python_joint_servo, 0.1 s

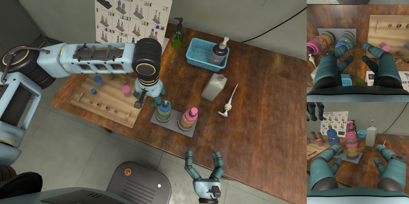R joints -61 52 -12 135 66 34 44, 325 -193 131, 94 33 -7, 33 -94 0, 82, tips 19 -49 131, 19 49 131, -19 49 131, -19 -49 131. L joints 83 28 -80 104 85 -98 -16, 435 56 209, 1 -1 -100, 1 100 -1, 20, tips 19 18 131, 19 -18 131, -19 -18 131, -19 18 131. Torso joints 677. Base. Camera 211 -41 711, 39 14 -91, 36 -93 1
right.servo_j([-1.063, 0.912, -0.205, 2.359, 1.153, 0.600, 0.770])
right.gripper.move(0.082)
right.move_thumb(0.019, -0.049, 0.131)
right.move_index(0.019, 0.049, 0.131)
right.move_middle(-0.019, 0.049, 0.131)
right.move_ring(-0.019, -0.049, 0.131)
left.servo_j([1.448, 0.493, -1.392, 1.809, 1.484, -1.703, -0.283])
left.gripper.move(0.020)
left.move_thumb(0.019, 0.018, 0.131)
left.move_index(0.019, -0.018, 0.131)
left.move_middle(-0.019, -0.018, 0.131)
left.move_ring(-0.019, 0.018, 0.131)
torso.move(0.677)
base.move(0.000, 0.000, 0.000)

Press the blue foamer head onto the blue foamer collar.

right.servo_j([-1.062, 0.909, -0.207, 2.359, 1.154, 0.600, 0.768])
right.move_thumb(0.019, -0.050, 0.131)
right.move_index(0.019, 0.050, 0.131)
right.move_middle(-0.019, 0.050, 0.131)
left.servo_j([1.390, 0.705, -1.396, 1.916, 1.457, -1.670, -0.391])
left.gripper.move(0.024)
left.move_thumb(0.019, 0.020, 0.131)
left.move_index(0.019, -0.021, 0.131)
left.move_middle(-0.019, -0.021, 0.131)
left.move_ring(-0.019, 0.020, 0.131)
